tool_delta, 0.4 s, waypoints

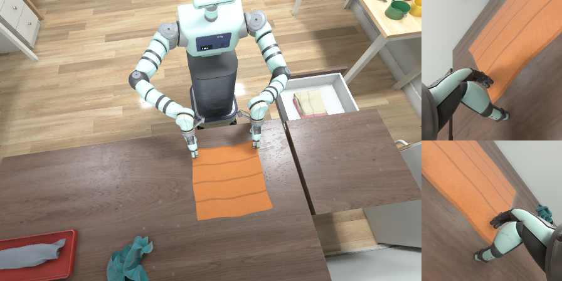R -119 939 354, -1 100 9, 15 10 -98, 66, tips 12 0 105, 18 78 105, 4 79 105. L 177 939 399, -1 100 10, -14 -10 98, 66, tips 13 0 105, 18 -79 105, 3 -78 105. Base. Camera 1756, -4 92 39, 100 4 0

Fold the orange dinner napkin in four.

R500500503501500500499t500500500i500500500m500498500 L500500502499500500499t500500500i500500500m500501501 B482501500
